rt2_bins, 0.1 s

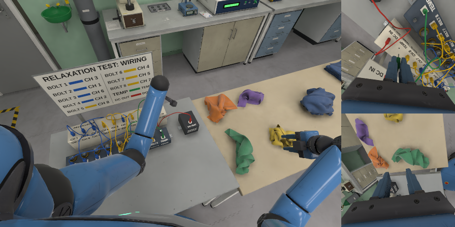R 527 -376 1125, 47 21 -86, -80 -31 -51, 40. L 613 243 1078, 22 27 -94, -92 37 -11, 11. Base. Head 15 54. Camera 102 18 1755, 57 15 -81, 25 -97 0

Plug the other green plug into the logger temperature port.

0 128 128 128 128 128 128 147 132 133 114 144 129 125 254 128 128 128 128 128
